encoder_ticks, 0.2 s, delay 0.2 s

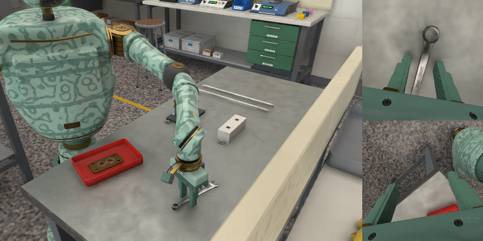R joints 121 53 -99 112 -112 114 -72, 450 -243 211, 0 0 -100, -100 -4 0, 74. L joints 88 26 -86 46 113 -98 -23, 643 281 12, 0 0 -100, -96 -28 0, 34. Torso joints 292. Base. Camera 1195 44 629, -80 31 -51, 36 93 0
3425,2648,924,3318,769,3350,1234,74,3044,2343,1071,2573,3335,928,1781,34,292,0,0,2048

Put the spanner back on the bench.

3425,2648,924,3318,769,3349,1234,74,3091,2368,1051,2619,3382,885,1822,34,292,0,0,2048
